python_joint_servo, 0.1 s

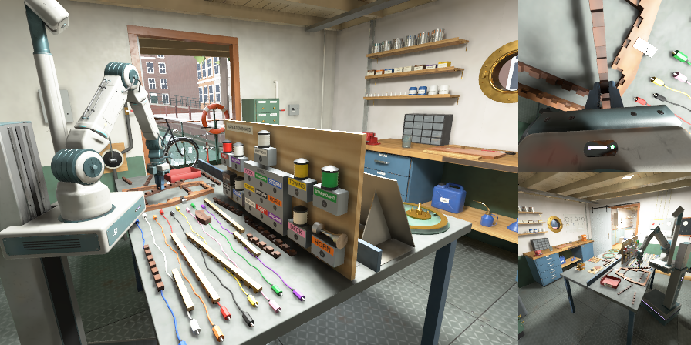R joints -69 34 9 117 -10 30 25, 170 433 948, 0 -1 -100, 86 -52 0, 15. Torso joints 612. Base. Camera 590 -873 1348, 6 97 -25, 100 -7 -2
arm.servo_j([-1.200, 0.594, 0.150, 2.036, -0.167, 0.528, 0.440])
arm.gripper.move(0.015)
torso.move(0.612)
base.move(0.000, 0.000, 0.000)

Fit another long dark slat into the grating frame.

arm.servo_j([-1.234, 0.613, 0.215, 2.009, -0.237, 0.551, 0.321])
arm.gripper.move(0.000)
